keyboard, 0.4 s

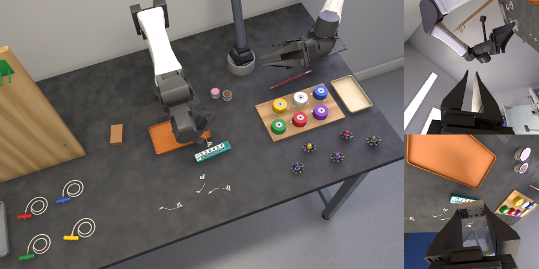R -86 942 567, 34 93 11, 47 -27 84, 49. L 123 800 691, -87 -20 -45, 19 71 -68, 16. Camera 1863, -5 87 50, 100 6 0

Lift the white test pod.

R> d57 r55 w44 i1 q3 l17 x10 L> d6 r19 w21 k9 e3 j5
